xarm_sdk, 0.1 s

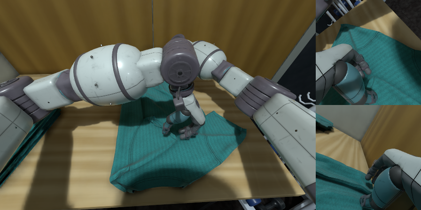R 964 46 39, 6 41 -91, 24 88 42, 42, tips 21 27 153, 30 89 155, 5 89 154. L 514 -78 50, 0 42 -91, -3 91 42, 48, tips 21 -24 154, 30 -92 154, 6 -92 155. Base. Head -3 44. Camera 260 -4 431, 72 -4 -70, -5 -100 0
right.set_servo_cartesian([964.2, 46.4, 39.0, 155.4, -2.5, 165.7])
right.set_gripper_position(300)
right.move_thumb(21.4, 26.9, 153.3)
right.move_index(29.7, 89.4, 154.7)
right.move_middle(5.5, 89.3, 154.4)
left.set_servo_cartesian([514.1, -78.5, 49.9, 155.3, 1.0, -178.4])
left.set_gripper_position(341)
left.move_thumb(21.4, -23.8, 153.6)
left.move_index(30.0, -91.9, 154.4)
left.move_middle(5.6, -92.0, 154.8)
base.move(0.0, 0.0, 0.0)
head.move(-3.0, 44.1)

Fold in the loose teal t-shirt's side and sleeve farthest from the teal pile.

right.set_servo_cartesian([963.7, 33.0, 45.3, 155.4, -2.6, 165.7])
right.set_gripper_position(302)
right.move_thumb(21.3, 26.3, 153.3)
right.move_index(29.6, 89.9, 154.7)
right.move_middle(5.5, 89.3, 154.7)
left.set_servo_cartesian([513.5, -79.0, 59.8, 155.3, 1.0, -178.4])
left.move_thumb(21.5, -23.3, 153.6)
left.move_index(29.8, -92.5, 154.6)
left.move_middle(5.6, -92.1, 154.8)
base.move(-0.1, 0.0, 0.0)
